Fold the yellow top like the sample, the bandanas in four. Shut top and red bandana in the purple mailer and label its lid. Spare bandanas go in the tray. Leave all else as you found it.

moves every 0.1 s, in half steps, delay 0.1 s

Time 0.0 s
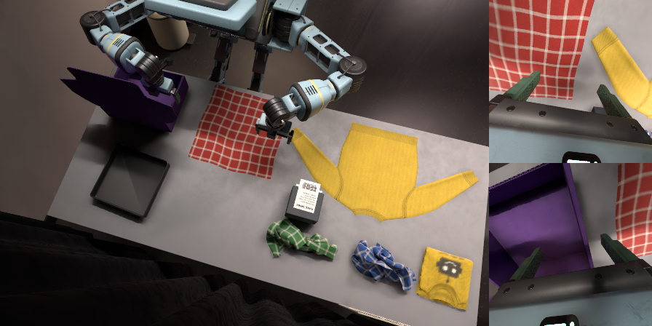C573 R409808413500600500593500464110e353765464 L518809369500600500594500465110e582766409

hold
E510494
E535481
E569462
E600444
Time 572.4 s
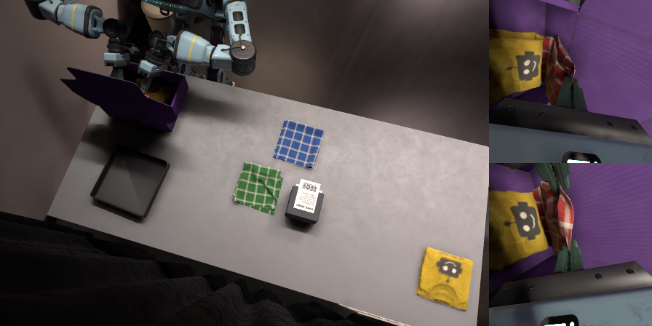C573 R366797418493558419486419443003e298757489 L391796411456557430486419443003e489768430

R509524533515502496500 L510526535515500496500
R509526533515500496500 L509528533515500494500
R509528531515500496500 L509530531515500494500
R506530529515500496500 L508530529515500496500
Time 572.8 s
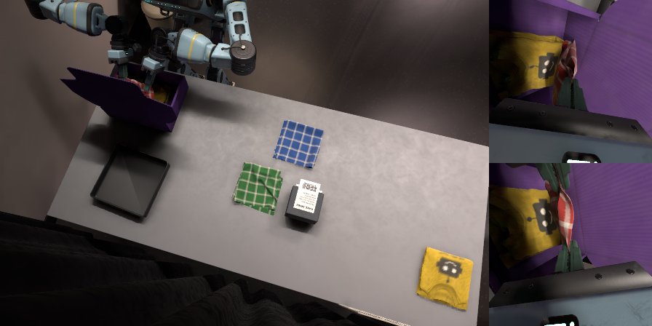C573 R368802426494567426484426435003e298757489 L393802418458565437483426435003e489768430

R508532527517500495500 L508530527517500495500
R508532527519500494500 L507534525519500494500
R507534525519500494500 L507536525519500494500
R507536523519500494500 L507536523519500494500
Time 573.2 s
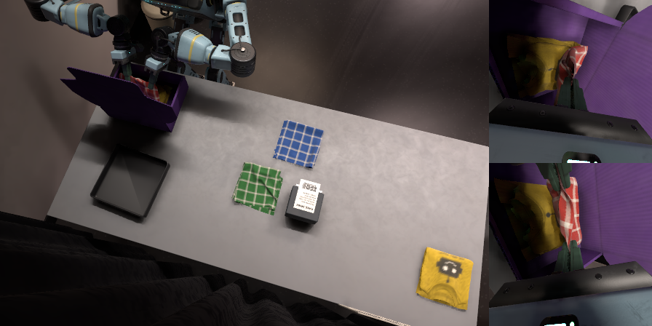C573 R370809432497576435481435426003e298760488 L395808424461574446481436426003e489771429

R506536519519500494500 L506536521519500494500
R505536517519500494500 L505538517519500494500
R504538515519500494500e498510499 L504540515519500494500
R504538515519500494500 L504538513517500495500e500512500
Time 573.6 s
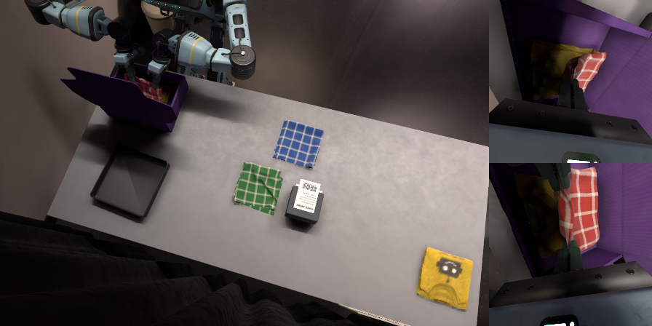C573 R371816437500584446479447418003e297763488 L396816429464583457479447418003e489775429

R503532512515500496500 L503532512515500496500
R502528508513500496500 L503528510513500496500
R502522506510500497500 L502524506510500497500
R501516504506500498500 L501516504506500498500
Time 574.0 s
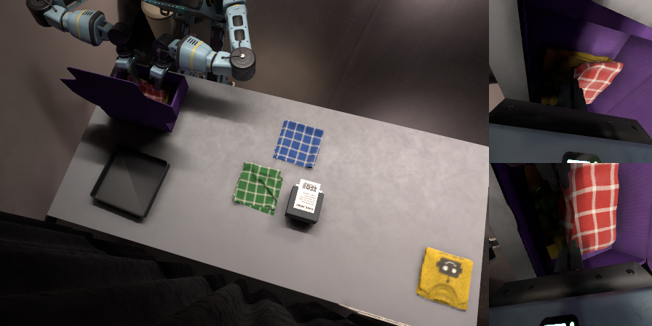C573 R372824439503590456477458412003e297766487 L397824431467588467477458412003e489778429

R501508504504500499500
hold
hold
hold
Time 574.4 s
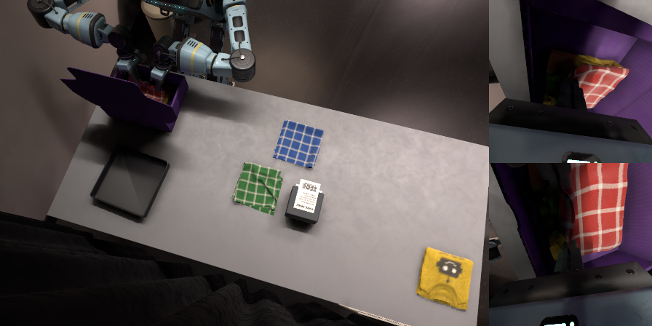C573 R372826440504591459477461411003e297767487 L397826432468589469477461411003e489779429

R498500501502500499510 L500500500504500499507
R499496502506500498516 L501496502508502498516
R500490506510500497500 L502492508510502497500
R503486510512500499500 L503486512512500497500
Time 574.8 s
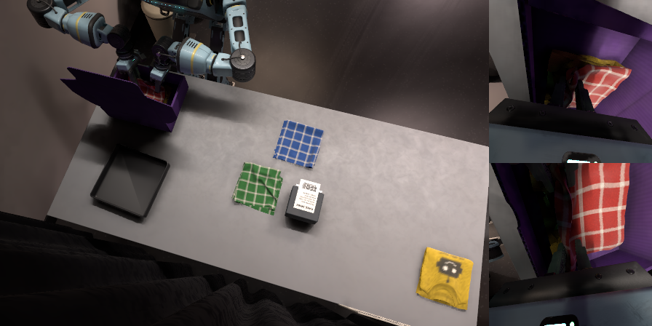C573 R372825440505592462476464410019e297767487 L397825432468591473476464410019e489779429

R504482513510500499500 L504480513510500497500
R504476513506500498503 L504476513506500498503
R503474512 L503474512504500499500
R503474510502500499500 L503474510504500499500
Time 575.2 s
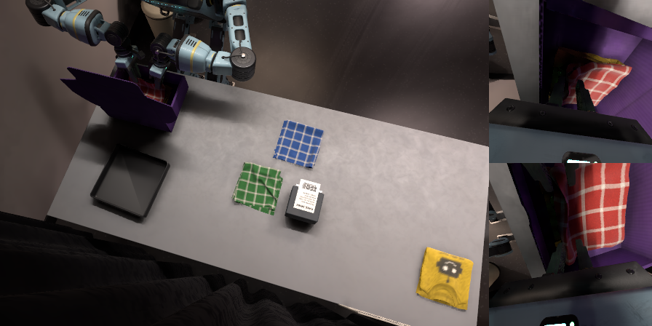C573 R373821443506594467476470408022e297765487 L398821435470593478475470408022e489777429

R502474508 L502474508
R502474508 L502474508
R502476508 L502474508
R502478506 L502478508
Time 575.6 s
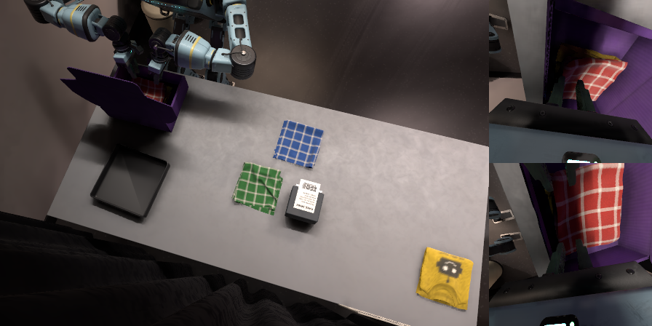C573 R373815445507594468476470408022e297762488 L399815437470593479475471407022e489774429

R501482504 L501482504
R501488502 L501488502
R500494500 L500494500
R500498500
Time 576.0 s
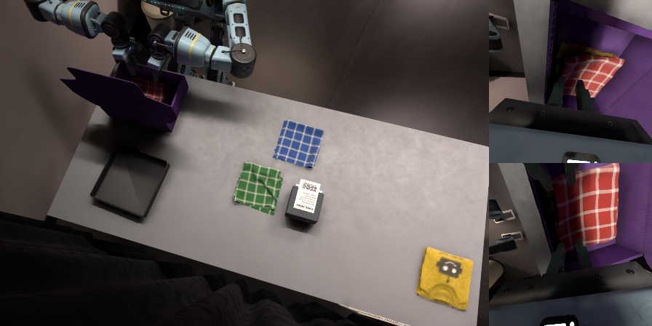C573 R374812445506595468476470408022e297760489 L399812438470593479475472407022e488771429

hold
hold
R496484501501502498503 L504484499501498502503e507486502
R492468502500506494507 L510466497502494506507
R486450502499510490500e482480526 L517448493504490507500
